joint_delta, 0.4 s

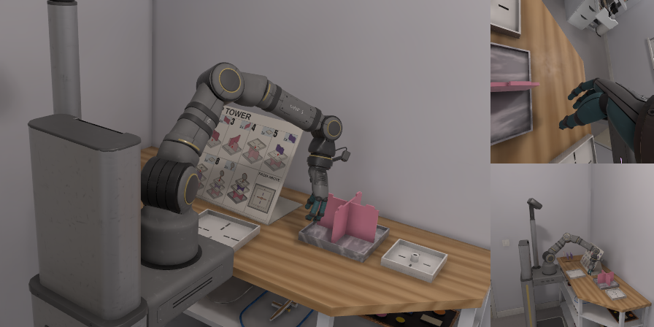R joints -14 43 -44 87 14 78 106, 446 -146 115, 10 32 -94, -76 -59 -28, 34, tips 7 16 107, 20 66 104, 0 60 104. Torso joints 567. Base. Camera -760 -715 736, 78 51 -36, 56 -82 6

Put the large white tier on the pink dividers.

R352402499716412312462496t504502498i499496501m502500501 B500500500
